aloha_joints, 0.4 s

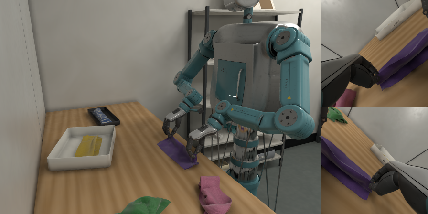R joints 27 39 -77 122 -16 -79 82, 362 -129 47, 16 0 -99, 99 0 16, 0, tips 17 44 122, 20 56 125, 4 53 123. L joints 32 35 -82 120 -15 -83 85, 363 105 47, 16 0 -99, -99 0 -16, 0, tips 17 -45 122, 21 -57 125, 4 -54 123. Torso joints 367. Base. Camera 839 913 532, -36 -89 -29, -92 38 -2
[0.555, 0.619, -1.432, 2.091, -0.255, -1.442, 1.484, 0.00, 0.017, -0.045, 0.122, 0.021, -0.057, 0.125, 0.004, -0.054, 0.123, 0.469, 0.686, -1.335, 2.125, -0.274, -1.384, 1.435, 0.00, 0.017, 0.044, 0.122, 0.020, 0.056, 0.125, 0.004, 0.053, 0.123, 0.367, 0.000, 0.000, 0.000]

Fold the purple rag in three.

[0.519, 0.610, -1.453, 2.045, -0.317, -1.409, 1.517, 0.00, 0.018, -0.062, 0.114, 0.020, -0.041, 0.119, 0.005, -0.051, 0.121, 0.434, 0.682, -1.355, 2.079, -0.331, -1.343, 1.474, 0.00, 0.018, 0.062, 0.114, 0.020, 0.040, 0.118, 0.004, 0.050, 0.121, 0.367, 0.000, 0.000, 0.000]
